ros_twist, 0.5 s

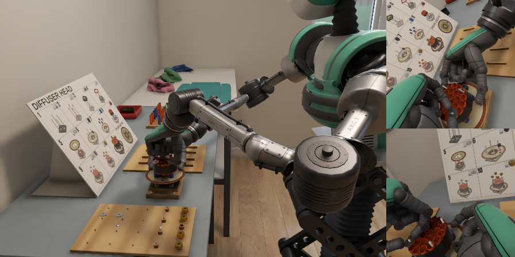R 526 92 878, 2 86 -50, 100 -2 2, 46, tips 18 5 124, 15 89 125, 6 44 74, -10 40 66, -21 39 59. L 508 138 910, -1 0 -100, -69 72 0, 5, tips 17 -32 107, 18 -60 108, 6 -44 68, -10 -42 60, -22 -40 55. Base. Camera 375 927 1296, 8 -94 -34, -100 -8 -2

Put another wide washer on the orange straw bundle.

right_twist: {linear: {x: 0.000, y: 0.000, z: 0.000}, angular: {x: 0.00, y: 0.00, z: 0.00}}
right_gripper: {position: 0.046}
right_thumb: {thumb_x: 0.003, thumb_y: 0.001, thumb_z: 0.002}
right_index: {index_x: 0.000, index_y: 0.000, index_z: 0.000}
right_middle: {middle_x: 0.000, middle_y: 0.000, middle_z: 0.000}
right_ring: {ring_x: 0.000, ring_y: 0.000, ring_z: 0.000}
right_little: {little_x: 0.000, little_y: 0.000, little_z: 0.000}
left_twist: {linear: {x: 0.000, y: 0.000, z: 0.000}, angular: {x: 0.00, y: 0.00, z: 0.00}}
left_gripper: {position: 0.013}
left_thumb: {thumb_x: 0.000, thumb_y: 0.014, thumb_z: 0.002}
left_index: {index_x: -0.002, index_y: -0.016, index_z: 0.001}
left_middle: {middle_x: 0.000, middle_y: 0.001, middle_z: 0.006}
left_ring: {ring_x: 0.000, ring_y: 0.001, ring_z: 0.006}
left_little: {little_x: -0.001, little_y: 0.001, little_z: 0.005}
cmd_vel: {linear: {x: 0.000, y: 0.000}, angular: {z: 0.000}}
